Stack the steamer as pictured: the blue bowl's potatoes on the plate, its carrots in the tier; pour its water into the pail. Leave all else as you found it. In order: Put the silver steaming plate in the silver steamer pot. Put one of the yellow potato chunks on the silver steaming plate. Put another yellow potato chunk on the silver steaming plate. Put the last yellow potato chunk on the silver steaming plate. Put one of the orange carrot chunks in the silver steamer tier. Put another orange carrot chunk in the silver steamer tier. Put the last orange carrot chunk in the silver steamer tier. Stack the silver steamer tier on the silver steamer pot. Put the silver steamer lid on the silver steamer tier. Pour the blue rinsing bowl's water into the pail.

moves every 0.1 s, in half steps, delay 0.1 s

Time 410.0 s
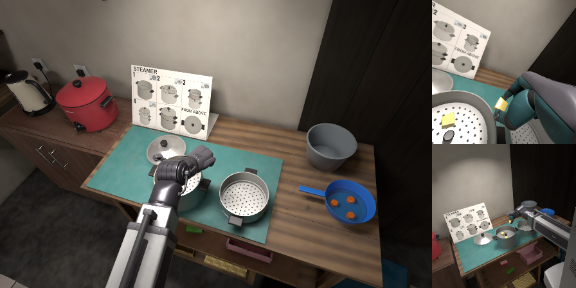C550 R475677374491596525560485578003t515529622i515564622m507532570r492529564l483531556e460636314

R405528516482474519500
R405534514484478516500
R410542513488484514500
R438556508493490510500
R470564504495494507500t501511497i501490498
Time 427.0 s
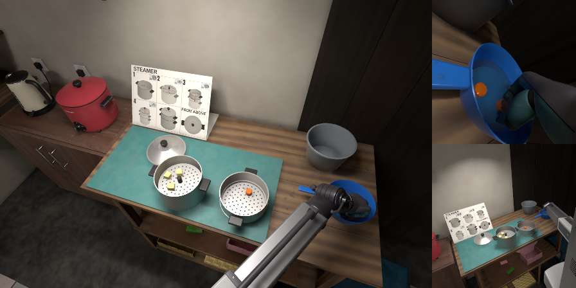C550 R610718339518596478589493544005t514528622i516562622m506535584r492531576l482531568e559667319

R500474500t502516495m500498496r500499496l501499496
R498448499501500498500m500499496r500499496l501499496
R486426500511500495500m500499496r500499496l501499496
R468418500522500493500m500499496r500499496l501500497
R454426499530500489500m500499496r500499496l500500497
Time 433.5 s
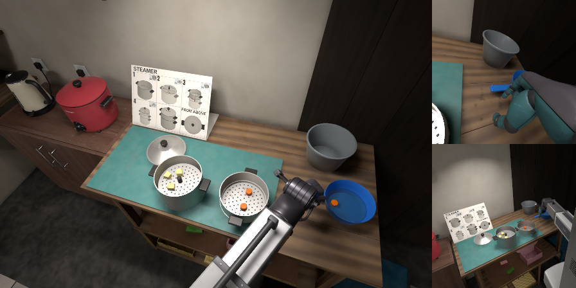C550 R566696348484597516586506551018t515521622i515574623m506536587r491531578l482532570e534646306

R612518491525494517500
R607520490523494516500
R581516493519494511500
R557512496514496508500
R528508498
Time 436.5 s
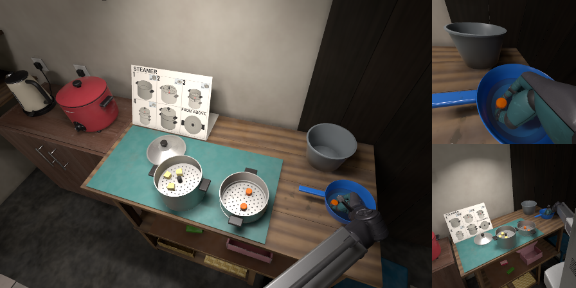C550 R600718351462586534575507565004t515531622i515566623m506535584r491530576l482531568e579671301

R499446502m501498496r500499496l502500496
R493420500500494500500m500499496r500499496
R482406502500488500500m500499496r500499496l501499496
R454414502502482501500m500499496r500499496l500499496
R426430504502476501500m500499496r500499496
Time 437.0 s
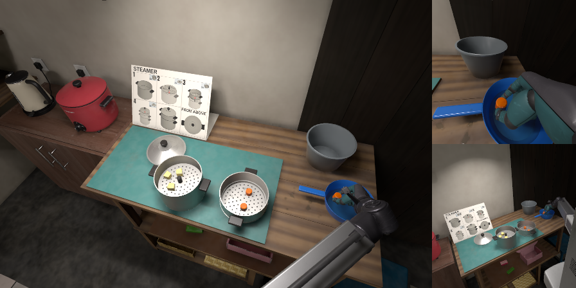C550 R599702351461586532573507568002t515532622i516566623m507533578r492529571l484531562e579657301

R408450506502474501500m500499496r500499496l500500498
R399468507502472501500m500500496r500500496l501501498
R393484505502470501500
R391494506502470501500
R389500508502470501500m500500497r500500497
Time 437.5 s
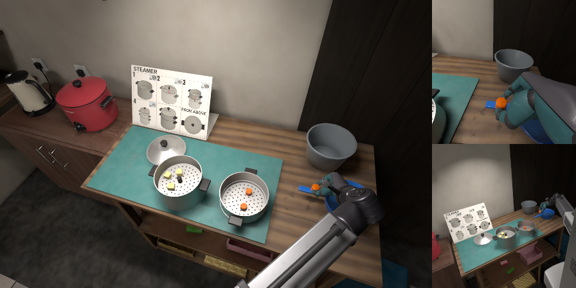C550 R574690352455586523554506584002t515532622i516566623m507532572r492528566l484531557e564646301

R392506507500472500500
R392512507502472501500
R392518507502470501500
R392522507502470501500
R392526507502470501500
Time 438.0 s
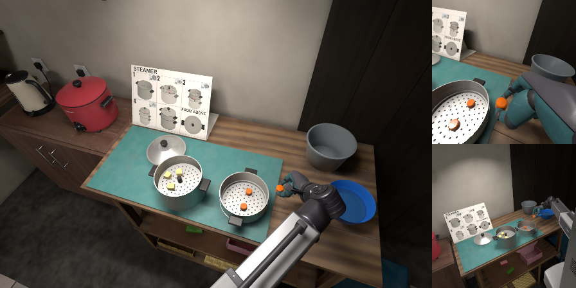C550 R544691353451586512530504595002t515532622i516566623m507532570r492528565l484531557e544648304

R395530507502472501500
R396536505500472500500
R398546506500472500500
R409554507502474501500
R442564506500482503500
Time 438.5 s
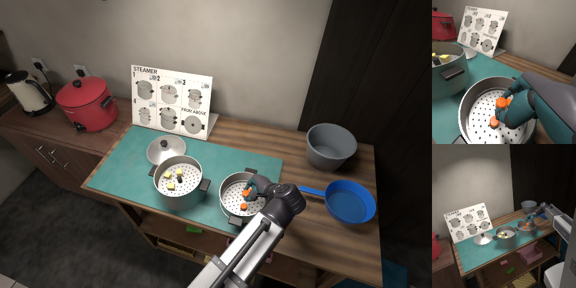C550 R515700354450587499505503600002t515532622i516566623m507532570r492528565l484531557e525656309

R476570503499490502500t501512496i501488497
R494556501t500504499i500496499r500500499
R500536500t500499500i500501500r500500501l500500501
R501516498r499500500l500500499
Rt500499500r500500499l500500499
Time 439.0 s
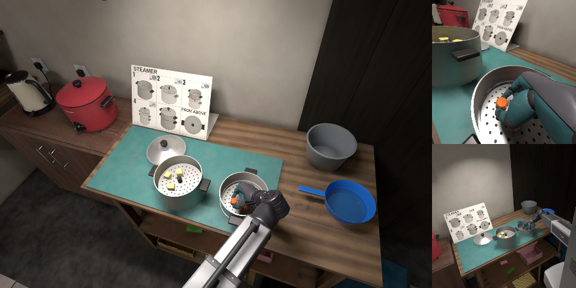C550 R507715355450586495495503600003t515531622i516567623m507532570r492528565l484531557e521668312

R503500500t500499500i500501500r500500499l501500500
Rt500497500i500503500l500500501
Rt500491500i500507500m500500504r500500503l500500504
Rt500492500i499506500m500501506r500500505l499500505
Rm499503513r500502508l499500510
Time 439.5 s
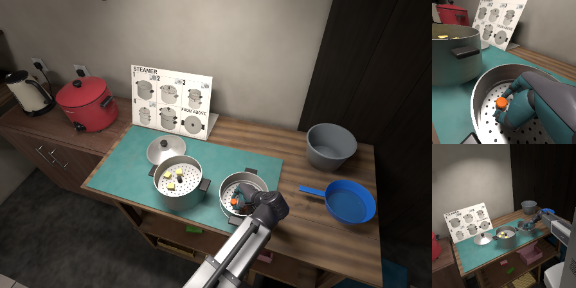C550 R507716355450586495495503600009t515527622i516571623m507532570r492528566l483531557e521669311

R503500500t500498500i499500500m499504512l499500506
Rm500501507r499503506l500501508
Rm500501505r499502504l500502506
Rm500501503l500501502
Rr500500502l500501502
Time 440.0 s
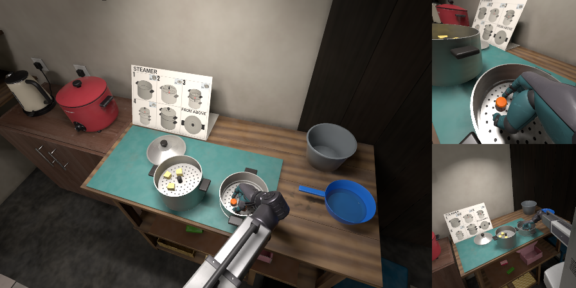C550 R507716355450586495495503600018t515521622i515574623m507534584r491531576l482531568e521669311

R503486500t500496500i500504500r500500501l500501502
R503460500t500495500i500505500m500501501
R509440511500506500500
R523432533498516503500
R538436554495524504500
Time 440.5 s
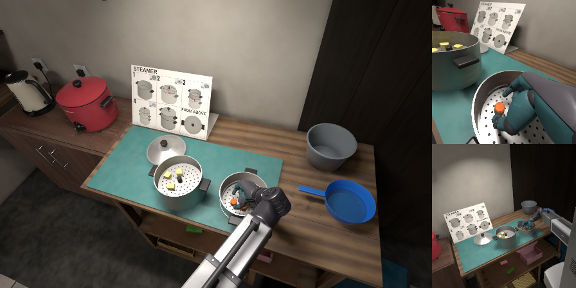C550 R508708356450586496497503600025t515517622i515578623m506536586r491531578l482533570e521662312

R548446568493528503500
R552454576495530504500
R554462580495530504500
R548472571496526502500
R537480555496522502500
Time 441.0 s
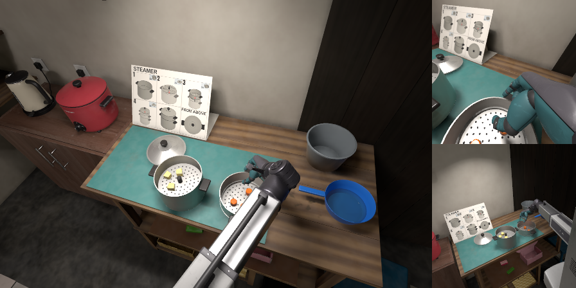C550 R520694374447585504522510597026t515516622i515578623m506536587r491531579l482533570e528650326

R523488533499514502500
R510494514500506500500
hold
hold
hold
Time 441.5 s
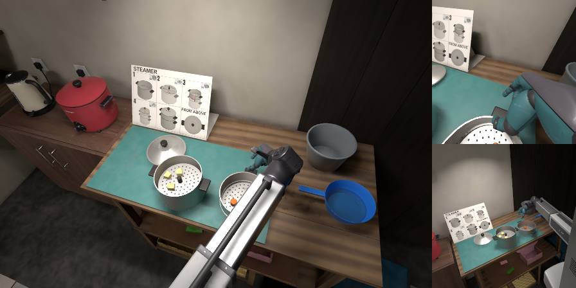C550 R525691383446584508532512594026t515516622i515578623m506536587r491531579l482533570e530647332

hold
R503520500
R503542500
R501554498
R501554498t501503500i500498500
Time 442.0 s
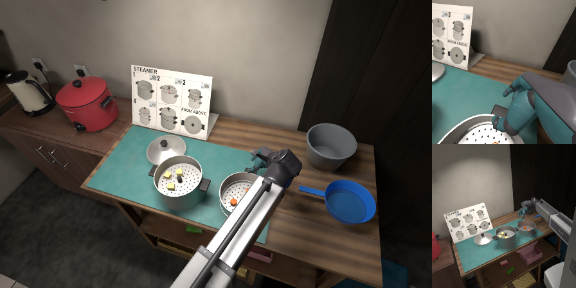C550 R525695383447584508532512594026t515516622i515578623m506536587r491531579l482533570e531651332

R501548498t501507500i500494500
R503534500t500510500i500491500
R503518500t500511500i500489500
Rt499510500i500490499
R500500500t500504498i500495499r500500499
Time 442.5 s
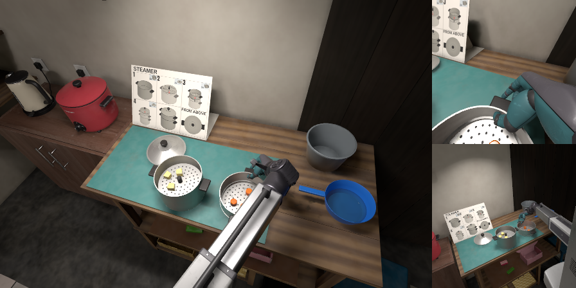C550 R525706383446584508532512594014t515524622i515571623m506536587r491531579l482533570e531660332

Rt502518493i503481495m500498496r500499496l501499498
Rt504530486i505468489l501499496
Rt505533485i506465487m500498496r500499496l502499496
Rt504534485i504465487m500498496r500499496l502499496
Rm500498496r500499496l502500496
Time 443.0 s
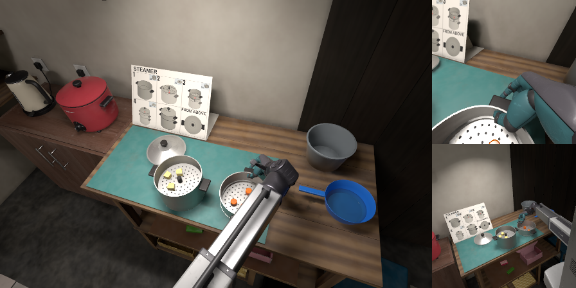C550 R525706383447584508533512594010t516526621i520568623m507535583r491531575l482532567e530660332

Ri504464486m500499496r500499496l501499496
Rm500499496r500499496l501499496
Rm500499496r500499496l500499496
Rt506533485m500499496r500499496
Rm500499496r500499496l500500498
